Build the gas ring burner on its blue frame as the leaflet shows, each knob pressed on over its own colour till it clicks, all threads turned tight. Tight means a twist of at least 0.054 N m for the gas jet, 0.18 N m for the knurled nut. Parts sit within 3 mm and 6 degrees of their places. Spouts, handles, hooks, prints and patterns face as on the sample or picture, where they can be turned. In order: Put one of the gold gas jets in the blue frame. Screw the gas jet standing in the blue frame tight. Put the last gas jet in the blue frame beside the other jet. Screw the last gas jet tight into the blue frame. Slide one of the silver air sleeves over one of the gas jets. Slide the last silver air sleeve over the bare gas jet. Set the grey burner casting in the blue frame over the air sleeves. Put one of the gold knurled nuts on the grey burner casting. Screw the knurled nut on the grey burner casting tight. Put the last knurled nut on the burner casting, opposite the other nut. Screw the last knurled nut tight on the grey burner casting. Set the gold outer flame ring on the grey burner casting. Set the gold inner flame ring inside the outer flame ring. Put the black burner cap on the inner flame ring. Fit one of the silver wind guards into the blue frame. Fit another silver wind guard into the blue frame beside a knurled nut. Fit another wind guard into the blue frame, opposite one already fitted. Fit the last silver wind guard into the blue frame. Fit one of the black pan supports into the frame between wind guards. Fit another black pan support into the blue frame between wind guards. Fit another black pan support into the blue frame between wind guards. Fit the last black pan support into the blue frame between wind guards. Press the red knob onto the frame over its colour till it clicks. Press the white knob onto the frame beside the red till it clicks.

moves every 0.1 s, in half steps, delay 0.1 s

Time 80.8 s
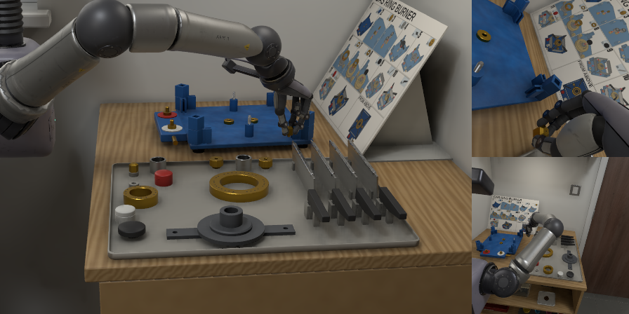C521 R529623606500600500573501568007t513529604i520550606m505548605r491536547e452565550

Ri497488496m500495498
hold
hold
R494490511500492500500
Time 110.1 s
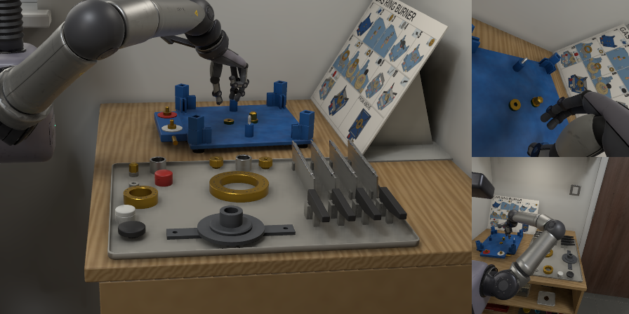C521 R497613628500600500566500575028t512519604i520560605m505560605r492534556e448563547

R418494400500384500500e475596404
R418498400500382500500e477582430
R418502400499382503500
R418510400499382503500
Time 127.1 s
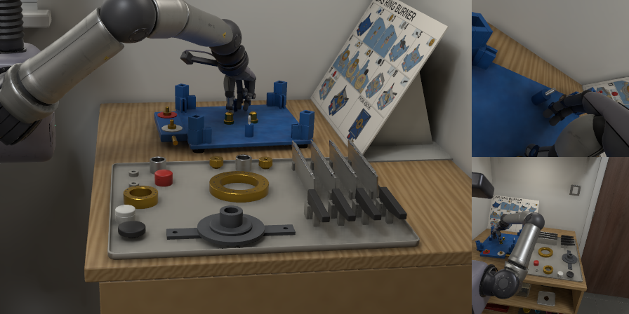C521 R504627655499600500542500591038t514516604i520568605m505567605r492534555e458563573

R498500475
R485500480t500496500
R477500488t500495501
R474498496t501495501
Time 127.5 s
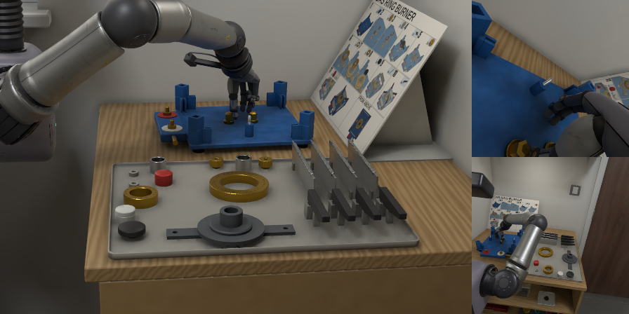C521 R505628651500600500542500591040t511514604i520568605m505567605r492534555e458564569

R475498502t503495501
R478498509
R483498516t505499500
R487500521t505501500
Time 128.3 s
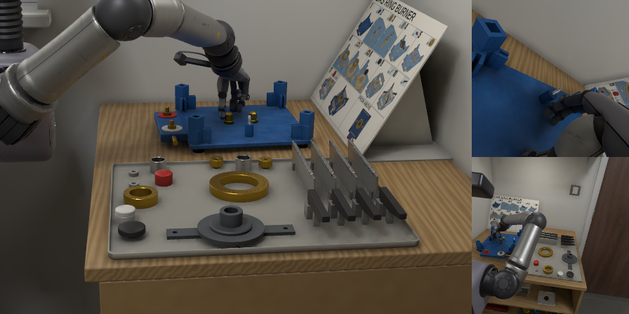C521 R501627654500600500542500591048t516507605i520568605m505567605r492534555e457561572

R526500504t498506499
R528500495t496503500
R523500484t495501500
R515500474t494499501
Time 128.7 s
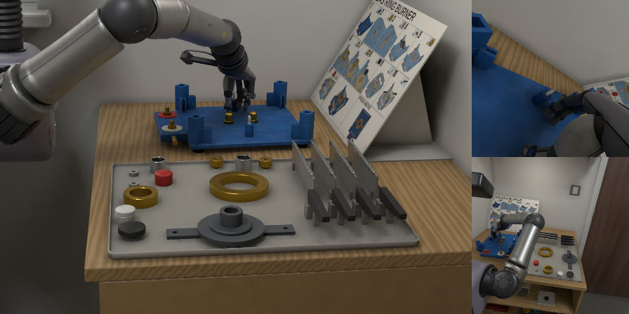C521 R505627655499600500543500590040t516515604i520568605m505567605r492534555e459564572

R499500472t496497501
R485498476t499497500
R477498486
R474500496t501498500
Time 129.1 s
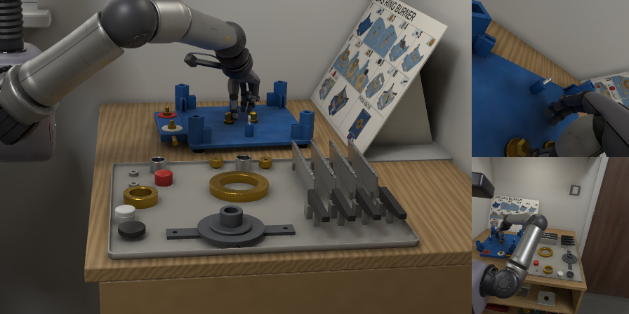C521 R505628650500600500542500591042t511513604i520568605m505567605r492534555e457563568

R475500506
R477500512t503498500
R481498517
R486498523t505502501
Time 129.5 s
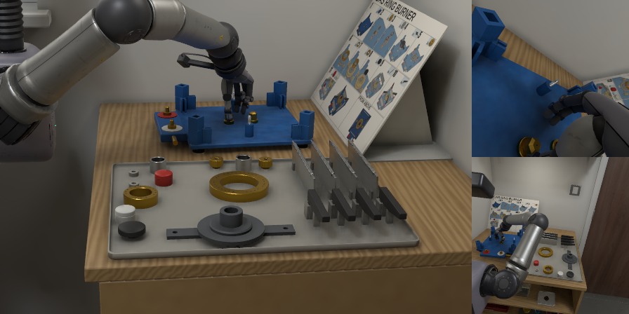C521 R501628650500600500542500591047t509508604i520568605m505567605r492534555e456561569

R494498527t505504501
R503498527t505506501
R510498524t504509500
R520500516t501508499
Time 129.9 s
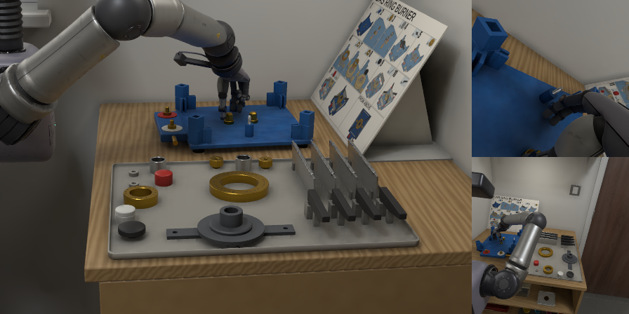C521 R500628653500600500542500591048t515507605i520568605m505567605r492534555e456561571

R526500504t498506499
R527500493
R526500489t496501500
R516500491t496499500
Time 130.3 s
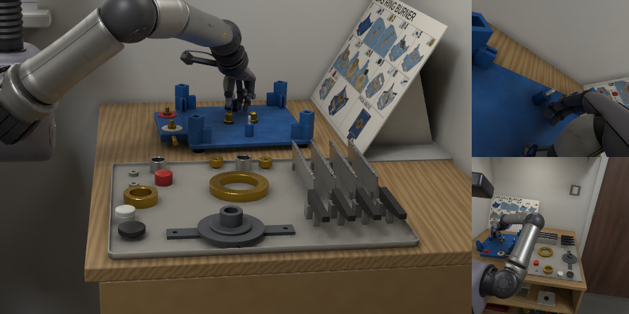C521 R505628655500600500542500591039t516515604i520568605m505567605r492534555e459564572

Rt496498500
Rt498496500
Rt500497500
hold
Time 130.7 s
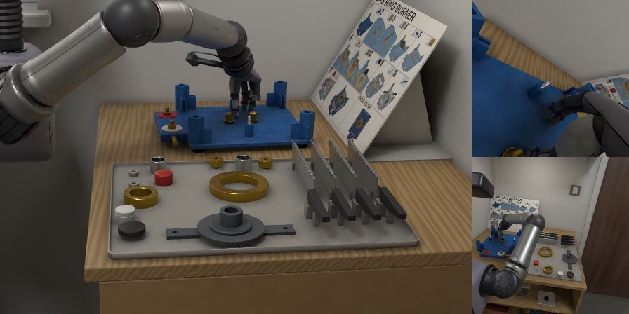C521 R506628654500600500542500591043t512512604i520568605m505567605r492534555e459564572

R499498498t501503500i500497500m501497500
R496498486t500505500i500489500m501490500
R494498470m500495500
R485498461t500504500i500495500m500495500e489498459
R475500463t500503500i500498500m500496500
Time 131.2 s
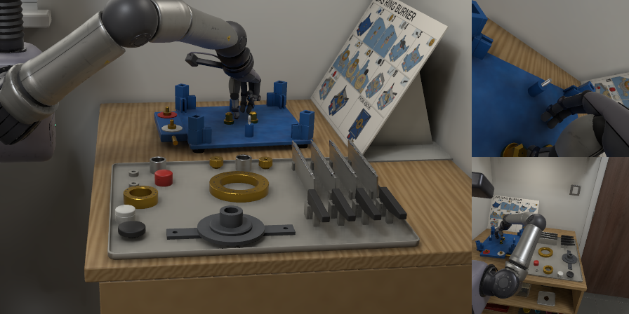C521 R506628652500600500542500591031t513516604i520559605m506561605r492534555e458564570

R467498473t500503500
R462496483t500503500
R469496494t500501500m500498499
Rt501510498i499495499m500495498r500500499
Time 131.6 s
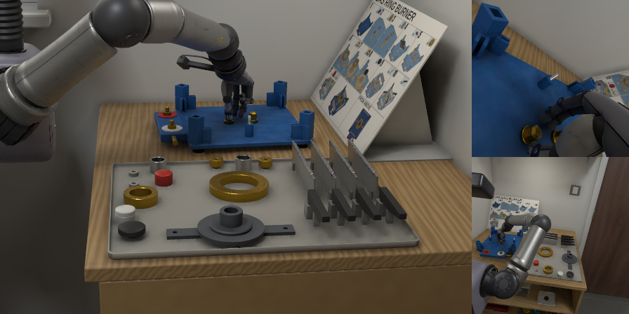C521 R501628646500600500542500591024t513520604i520557605m505557605r492534555e455561564

Rt500502500i499499500m500499500r500500501
Rt501509498i499496499m500497499r500500499
Rt499497501i500502501m500503501r500500501
hold
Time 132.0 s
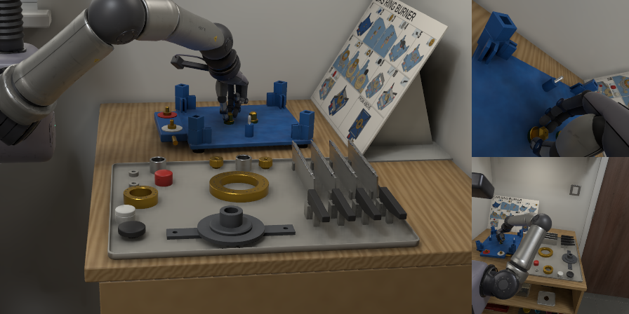C521 R499628646500600500542500591015t513526603i519554605m506553604r492534555e454561564

Re507508495
Re515522485
Re524540475
Re530552468
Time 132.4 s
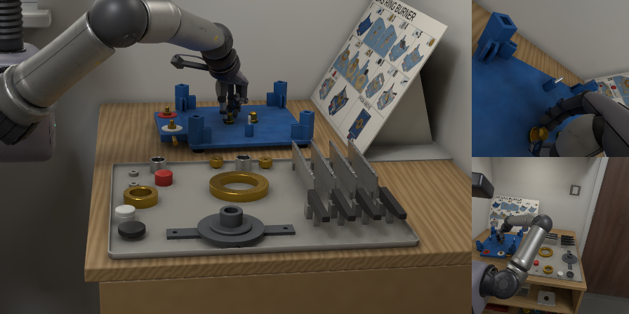C521 R499627646500600500542500591022t512522604i520556606m506557605r492534556e456564562

Re532560469
Re531564471
Rt500505500i500494500m500495500e526556478
R500498500500496500500
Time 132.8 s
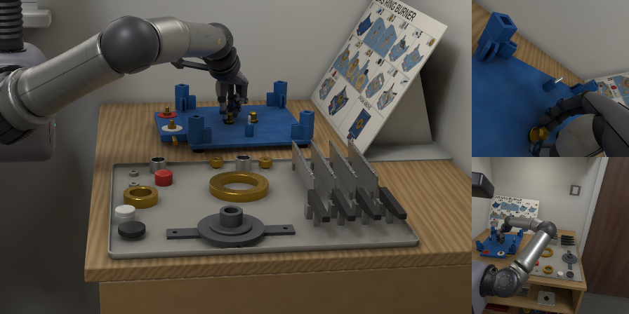C521 R499628646500600500542500591020t512523604i520555606m506556605r492534556e461574557

R498498501500494500500t500505500i500493500m500495500
R498498501500492500500t500504500i500493500m500495500
R499498503500492500500t500504500i500498499m500495500
R498500501500492500500t500503499i500496498m500498499
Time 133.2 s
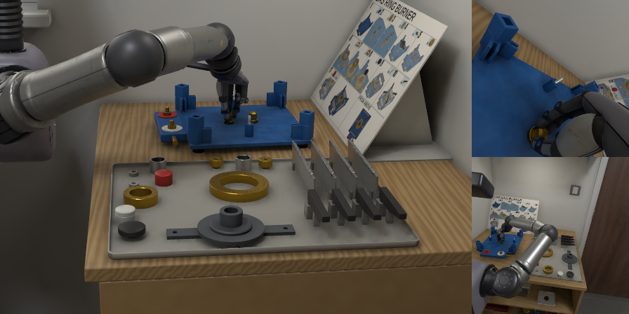C521 R500627646500600500539500592011t512527605i520550606m506550606r492534556e462577556

R498500501500510500500t501511496i499493497m499496497r500500498
R498500501500544500500t502515494i498491497m499494496e482460510
R498498501499578498500t501514495r500500497
R499498503499604498500e457410553
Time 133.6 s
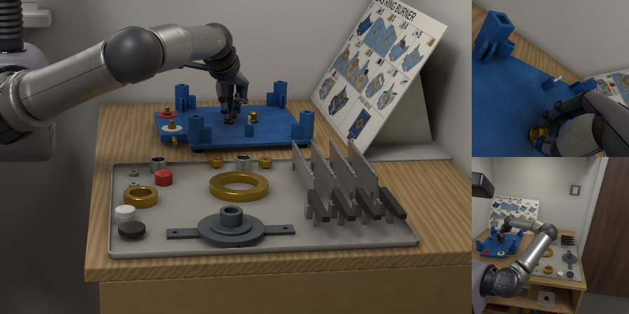C521 R499628646499600500555500583008t512529604i520549605m505549604r492534554e460572557

R499498503500618500500t503513496i498491497r500500498
R500498500500626500500r500500498
R500498500500630500500e464438609
R500498500499632498500t508513496r500500498
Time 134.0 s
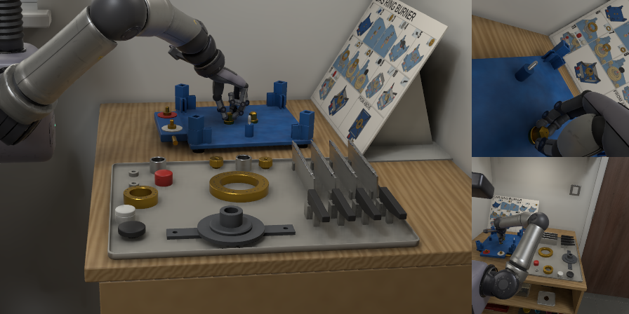C521 R499628646499600500596501529006t508529603i520548605m505549604r492534551e453558572

R500498500501634497500e479478620
R500498500501634497500t510515495i498492497m500493498r500500498
R498498501501634497500t511517494i498491496m500492497r500501498e492514614
R498498501499632498500t514519493i497490496e503534605
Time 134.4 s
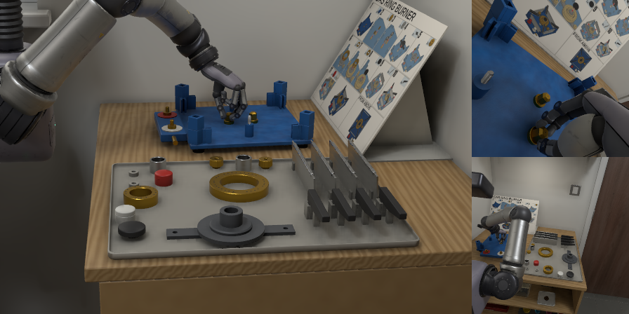C521 R500628646500600500593500463005t505530603i521546605m505548604r492534549e451555587

R498498501500628500500m500492496r500501499e514548590
R499498498500616500500t514518493m499490495r500501499
R497498497500594500500i497493497m499488494
R494498496500558500500t518517493i498495498r500501499
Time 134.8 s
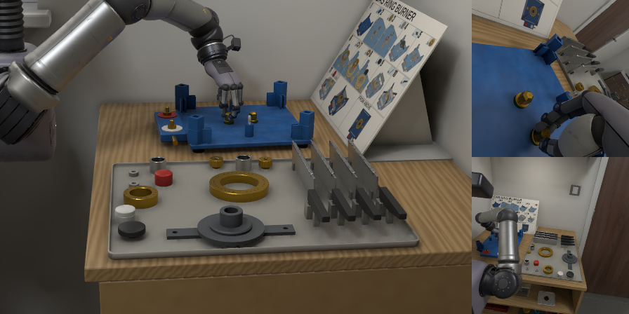C521 R500628646501600500540500408002t503532602i520542604m505551605r492535548e452563606

hold
Ri498492496
Ri497490495
hold
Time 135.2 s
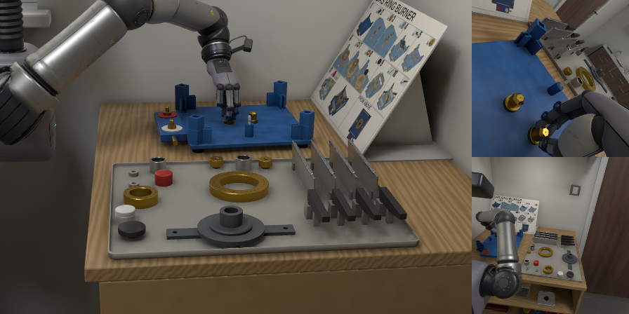C521 R499628646501600500529500404003t505532602i521545605m505549605r492536547e452564607

Rt514513495i497491496m500492496
R500498500501498502500t506505499i498497499m500497499
Rt500499500i500501500m500501500
R498498501500496500500t500498500i500502500m500502500
R498498501500494500500t501497500i500503500m500503500
R498498501500494500500t501496500i500504500m500504500
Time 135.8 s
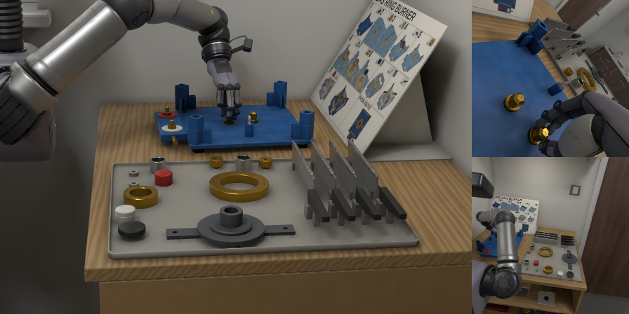C521 R499628646500600500531500405008t504530602i522548605m505552605r492536547e452564607

R498498501500490500500t505492501i500509500m500507500r500499503
R500498500500470500500t506493502i499509500m500504500r500499504e500486478
R500498500500440500500t506496501i498505500r500499504
R499498498500412500500t504499501r500499505e495464437
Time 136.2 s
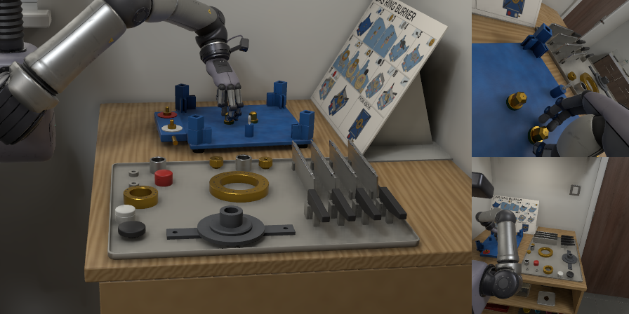C521 R500628646500600500541500409022t509523604i521557605m505557605r492535550e452563606

R497498499500392500500r500499504
R498498501500382500500r500499503e498466408
R498498501500378500500t501500500
R498498501500378500500r500500501e510490389
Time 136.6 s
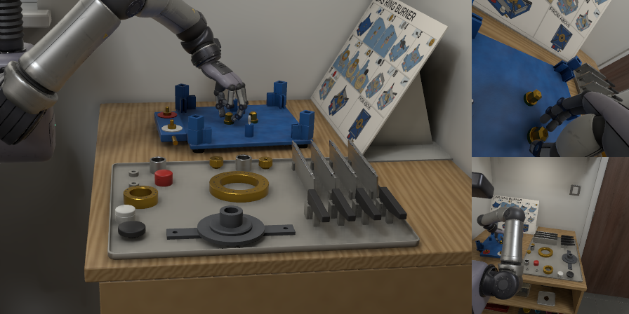C521 R500627646500600500590500457022t512522604i520557605m505557605r492534555e451556590

R496500502500376500500
R496498502500376500500
R498500501502378499500e525540390
R500498500502386499500
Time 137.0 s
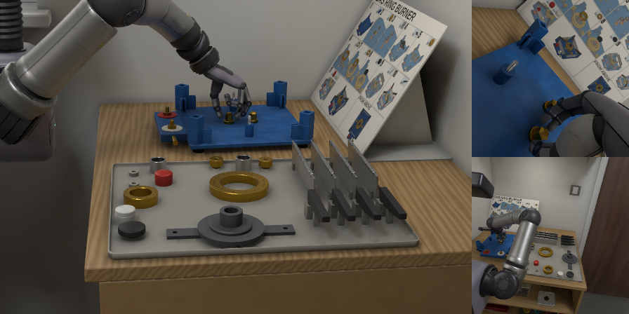C521 R499627646499600500596501527022t512522604i520557605m505557605r492534555e454558572

R500500500502400499500
R500498500500430500500
hold
R499498503499486498500
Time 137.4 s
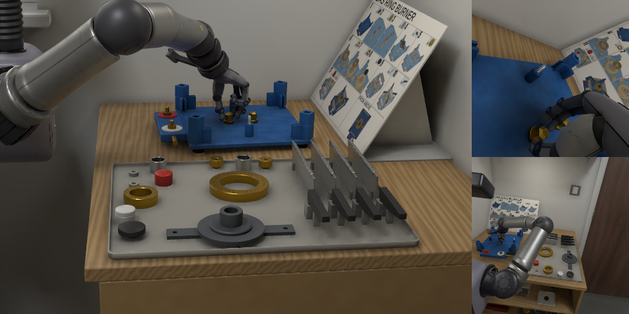C521 R500627646500600500574500567022t512522604i520557605m505557605r492534555e457566561

hold
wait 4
R498500501
hold
hold
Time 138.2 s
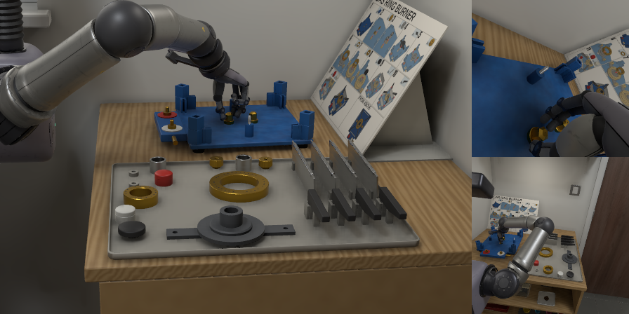C521 R500628646500600500573500568022t512522604i520557605m505557605r492534555e457566561

R498500501500498500500t500504500i500496500m500496500
R498500501500496500500
R499500503500492500500t500504500i500496500m500496500
R499500503500492500500t500503500i500496500m500496500
R499500503500492500500t500503500i500496500m500496500
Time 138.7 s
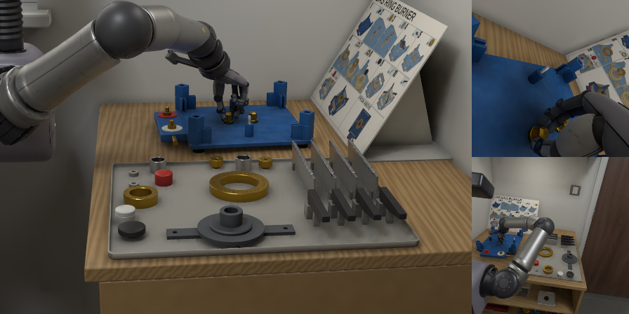C521 R499628646500600500571500570014t513526604i520553605m505553605r492534555e458566560

R498498501500498500500t500499500i500496500m500496500
R498498501500524500500i500495500m500501500e496488510
R498498501500556500500t500503499i500499499m500499499
R498500501500586500500t501511497i499496498m500495498r500500498
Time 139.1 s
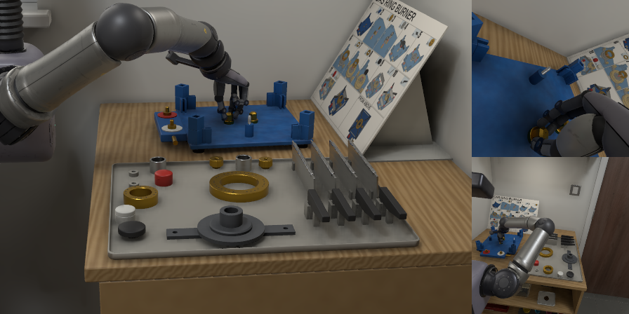C521 R500628646500600500574500567012t513526604i520549606m505551605r492534555e457565562

R498500501500606500500t501512497i499496498
R500498500500616500500t502513496i499494498m500494498r500500497e473454600
R501498502500620500500i498493497
R501498502499622498500t505514495i498492497m500493496r500500498
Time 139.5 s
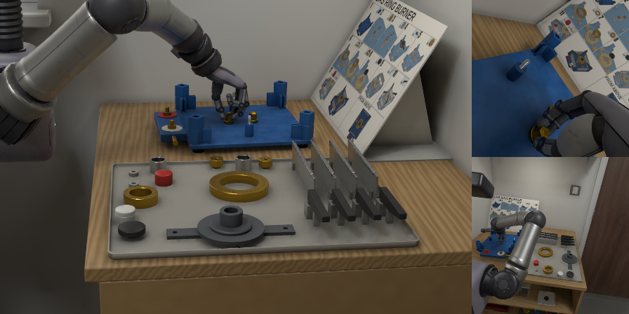C521 R499628646499600500597501522008t510529604i520549605m505550605r492534553e453558573

R501498502499620498500t507516494m500492496r500500498e487498608
R498498501499612498500t510519493m499491495r500500498
R497498499499596498500m499489495r500500498
R497498497499564498500t510512496i499498499m499491496r500500498
